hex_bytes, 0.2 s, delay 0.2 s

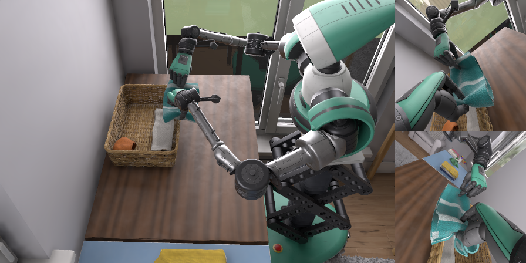R -59 950 1147, -14 98 -14, -20 -17 -96, 0, tips 15 38 124, 16 61 126, 6 45 63, -10 43 56, -22 42 51. L -61 948 1011, -15 98 13, 17 16 -97, 7, tips 15 -21 124, 18 -42 122, 6 -45 63, -10 -43 56, -22 -42 51. Base. Camera 1141, 0 72 69, 100 0 0

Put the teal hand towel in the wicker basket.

66683E8A08097DD818FE980080080080080080080080080080080080080080080066D7B68A67FF7E17DDFFF800800800800800800800800800800800800800800800800800800
